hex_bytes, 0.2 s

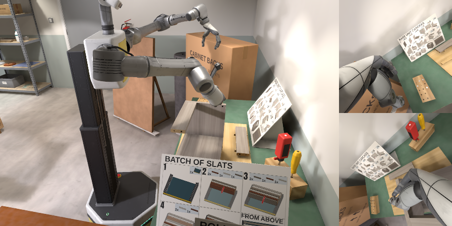R 196 431 1043, 3 26 96, 62 75 -22, 0, tips 17 41 134, 17 60 136, 7 48 69, -11 46 62. L 260 341 1654, -17 99 0, -97 -17 18, 67, tips 12 -9 134, 24 -93 136, 6 -93 135, -11 -94 131. Base. Camera 1509, -1 45 89, 100 3 0

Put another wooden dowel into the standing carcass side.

6DB95F7048839CA960FFF800800800800800800800800800800800800800800800800800800596800800800800800800800800800800800800800800800
